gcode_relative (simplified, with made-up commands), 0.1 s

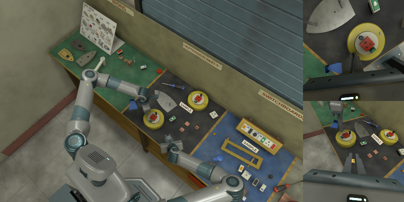R 516 28 134, 40 58 -71, 82 -57 -1, 12. L 566 288 55, 0 0 -100, -47 -88 1, 7. Camera 105 -362 1657, 30 38 -88, 71 -70 -6

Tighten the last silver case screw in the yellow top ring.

T2 G91 G1 X1.4 Y0.7 Z0.0 A0.1 B-0.1 C-11.6 S0.4
